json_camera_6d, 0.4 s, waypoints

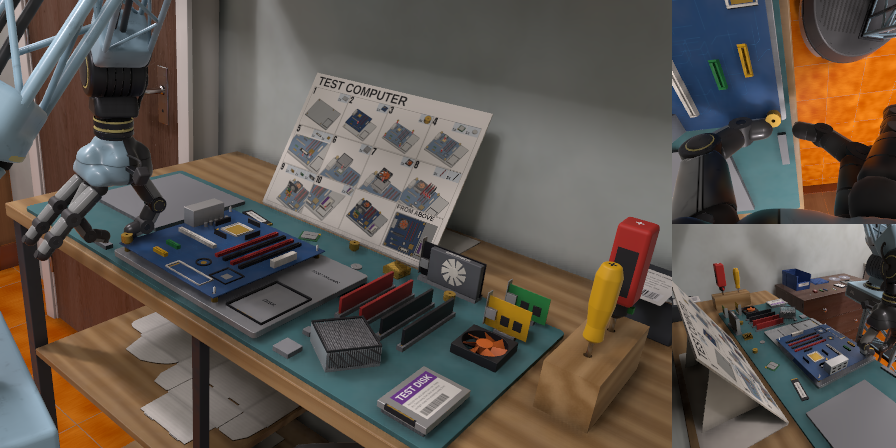R -365 23 1082, -11 92 38, -77 17 -62, 24, tips 0 -27 159, 30 124 157, 0 20 160, -30 124 157. Base. Camera 514, 8 -92 -39
{"arm": {"position": [-0.365, 0.023, 1.082], "rotation": [0.634, 0.356, -0.687, -0.766, 0.165, -0.622], "gripper": 0.024, "thumb": [0.000, -0.027, 0.159], "index": [0.030, 0.124, 0.157], "middle": [0.000, 0.020, 0.160], "ring": [-0.030, 0.124, 0.157]}, "base": [0.000, 0.000, 0.000]}

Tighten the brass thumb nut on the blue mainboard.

{"arm": {"position": [-0.344, 0.031, 1.069], "rotation": [0.631, 0.355, -0.690, -0.768, 0.158, -0.621], "gripper": 0.020, "thumb": [0.000, -0.022, 0.157], "index": [0.030, 0.124, 0.158], "middle": [0.000, 0.021, 0.160], "ring": [-0.030, 0.124, 0.157]}, "base": [0.000, 0.000, 0.000]}
